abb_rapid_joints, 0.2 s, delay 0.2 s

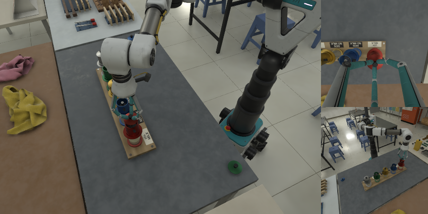R joints 99 27 -103 62 101 -86 -3, 734 -238 201, 0 0 -100, 81 59 0, 12, tips 0 -10 199, 11 7 199, -11 7 199. Torso joints 404. Base. Camera 998 184 860, -44 -44 -78, -69 73 -2
MoveAbsJ [99.3,27.0,-103.1,61.7,100.9,-85.5,-2.6], vmax, fine, tool0;
g_MoveTo 11.7;
Set_thumb [0.0,-10.2,199.1];
Set_index [11.3,6.8,199.1];
Set_middle [-11.5,6.8,199.3];
Set_torso [403.5];
Set_base [0.0,0.0,0.0];

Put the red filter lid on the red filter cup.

MoveAbsJ [100.0,26.5,-105.2,61.2,102.1,-84.1,-2.9], vmax, fine, tool0;
g_MoveTo 0.0;
Set_thumb [0.0,-5.5,197.8];
Set_index [4.2,3.6,196.9];
Set_middle [-4.5,3.5,197.1];
Set_torso [401.7];
Set_base [-0.1,-0.1,0.0];
